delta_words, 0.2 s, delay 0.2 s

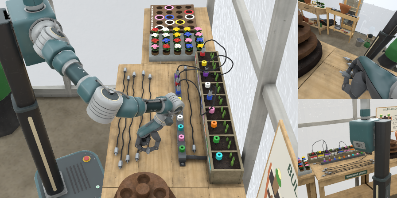R -41 1135 943, 1 93 -37, -100 1 0, 2, tips 18 33 107, 18 56 108, 7 43 67, -9 40 60, -21 40 54. Base. Camera 1192, -2 67 74, 100 3 0

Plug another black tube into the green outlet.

R right 3 up 10 away 2 tipaway 3 cw 19 tipright 8 close 2t501517489i505480486m500500497r499501497l500502498 B500500500
